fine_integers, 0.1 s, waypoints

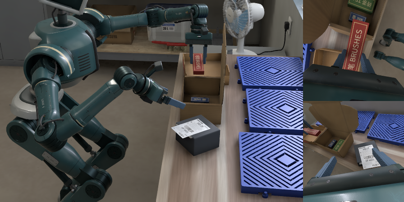R 524 -257 179, 62 54 -57, 66 -75 0, 110. L 551 173 125, 5 -29 -96, -98 -18 0, 43. Base. Camera 780 -1599 948, -21 84 -50, 97 23 -2
52350,-25711,17867,-23656,-8884,-12461,11000,55069,17312,12471,22520,-18715,3387,4320,0,0,0

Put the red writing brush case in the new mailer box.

52334,-25712,17839,-23644,-8887,-12467,11000,56165,12090,12467,23051,-18218,3518,3345,19,-28,1
